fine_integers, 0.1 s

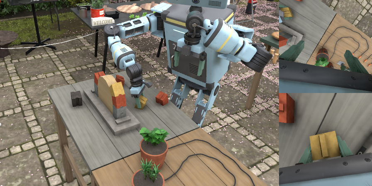R 420 -67 865, -9 21 -97, 93 38 0, 55. L 458 224 1219, 0 0 -100, 0 100 0, 110. Base. Camera 1400 750 1771, -64 -54 -55, -66 75 3
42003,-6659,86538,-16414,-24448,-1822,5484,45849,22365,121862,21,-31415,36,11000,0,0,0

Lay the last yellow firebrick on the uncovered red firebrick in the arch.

42548,-7610,89280,-16636,-24421,-1794,4482,45848,22359,121900,20,-31420,34,11000,4,2,-1
